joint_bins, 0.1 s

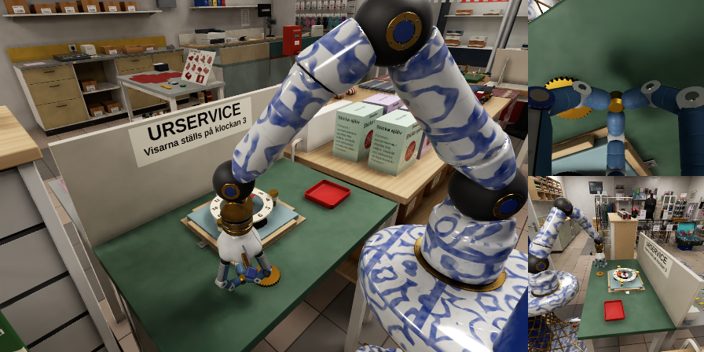R joints -49 34 -5 109 4 37 8, 374 311 36, 1 0 -100, 83 55 0, 12, tips 0 -14 132, 13 7 132, -11 7 132. Torso joints 523. Base. Camera 11 580 549, 63 -60 -49, -70 -72 -2

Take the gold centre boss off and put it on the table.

127 132 128 128 129 125 131 0 128 128 128 128 128 128 128 128 128 128 128 128 128
